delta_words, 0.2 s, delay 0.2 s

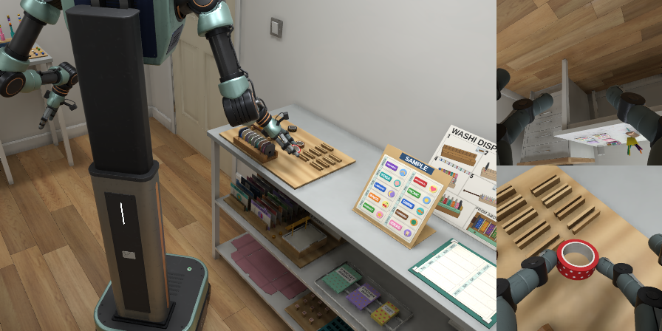R 207 848 1449, 74 67 -6, -6 -3 -100, 59, tips 0 -29 147, 12 71 147, -12 23 150. L -793 837 1557, -52 84 -15, 13 -9 -99, 68, tips 0 34 145, 12 -71 147, -12 -32 147. Base. Camera 943, 2 55 84, 100 -4 0

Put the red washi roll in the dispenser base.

R left 73 up 33 away 51 tipaway 13 cw 19 tipleft 29 close 15t500503500m500494498 L right 0 open 1m500500500 B500500500
